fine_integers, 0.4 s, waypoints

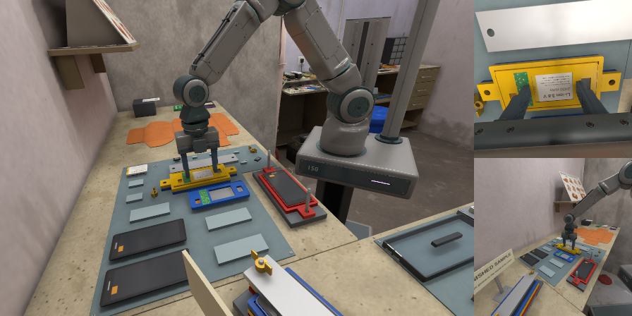R 437 -332 33, 0 0 -100, -72 69 0, 68. Base. Camera 879 37 371, -77 -43 -47, -47 88 -4
43732,-33187,3335,-12324,28883,21,6836,0,0,0

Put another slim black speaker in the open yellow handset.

43640,-33535,4070,-12333,28921,-14,6626,-1,0,-3
